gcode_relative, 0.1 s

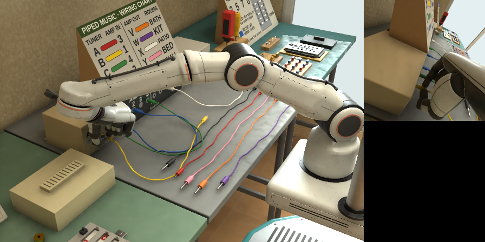R 637 340 44, 19 -12 -97, -5 -99 11, 0, tips 25 52 154, 26 78 156, 9 64 88, -14 62 79, -31 59 72. Base. Camera -146 1181 800, 45 -73 -52, -85 -53 0

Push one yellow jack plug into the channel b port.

G91 G1 X0.8 Y-0.1 Z-0.1 A0.0 B0.0 C0.0 S0.5
M100 (thumb) 0.1 4.3 -1.9
M100 (index) 0.0 -3.0 -2.0
